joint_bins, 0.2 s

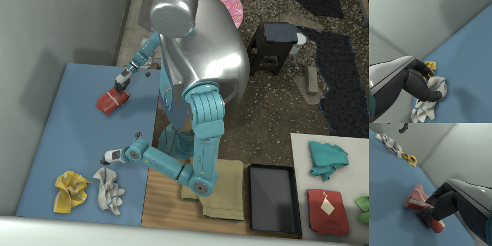R joints -15 39 -26 94 -14 1 41, 353 -232 53, 38 20 -90, 80 42 43, 4, tips 14 30 125, 21 47 125, 7 50 127. L joints 4 37 -35 115 1 -55 43, 416 198 143, 17 -2 -99, -98 14 -17, 48, tips 15 -15 125, 21 -78 126, 4 -78 126. Torso joints 439. Base. Camera 190 540 1213, -11 -39 -92, -97 24 2

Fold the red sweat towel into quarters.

119 120 139 119 124 145 122 0 128 128 128 128 128 128 128 128 128 128 128 128 128 128 128 128 126 128 128 128 128 128 128 128 128 128 128 128 128 128
